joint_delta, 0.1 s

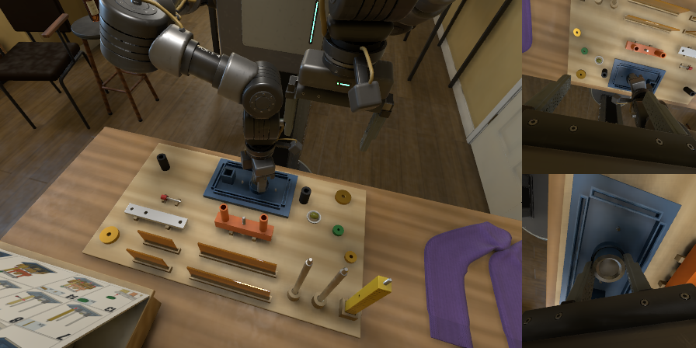R joints 97 -6 -110 102 -68 3 -103, 417 23 854, 0 0 -100, 87 50 0, 43. L joints 131 18 -109 97 -81 38 165, 504 154 1147, 0 0 -100, 0 -100 0, 110. Torso joints 704. Base. Camera 829 128 1442, -59 -14 -80, -26 96 2

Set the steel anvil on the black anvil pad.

R499499499498501500499515 B500500500
